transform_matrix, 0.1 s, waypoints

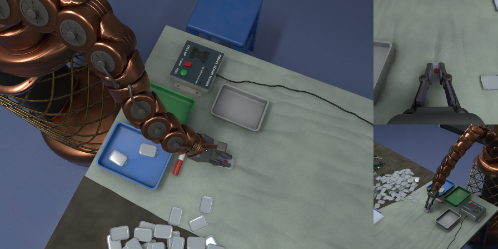R 755 -98 35, 73 12 -68, 17 -99 1, 13. Camera 722 -302 910, -13 28 -95, 92 40 -1
matrix: 0.666 0.169 0.726 0.755 0.118 -0.986 0.121 -0.098 0.736 0.005 -0.677 0.035; gripper: 0.013

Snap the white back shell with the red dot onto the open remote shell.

matrix: 0.674 0.175 0.718 0.755 0.121 -0.985 0.126 -0.098 0.729 0.002 -0.684 0.039
